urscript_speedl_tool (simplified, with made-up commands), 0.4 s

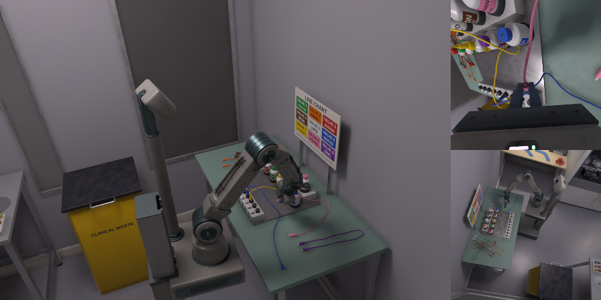R 172 1168 1390, -22 85 48, 22 52 -83, 12. Base. Camera 1295, -4 53 85, 100 9 0

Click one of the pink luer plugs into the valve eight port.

speedl(in_tool([-0.085, -0.026, -0.001, -0.24, 0.67, 0.02]), a=5)
rq_move(255)
set_base([0.000, 0.000, 0.000])
